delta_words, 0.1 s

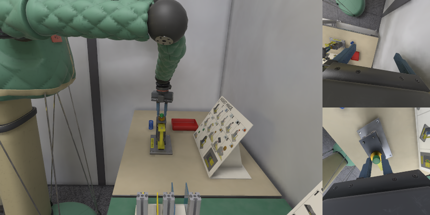R 16 412 1074, 0 100 0, 98 0 -19, 28. L -314 -38 1564, 0 100 0, -2 0 100, 110. Base. Camera 602, 1 33 94, 100 -3 0

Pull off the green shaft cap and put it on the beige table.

R up 1 tipaway 0 close 27 L right 0 tipaway 0 B500500500
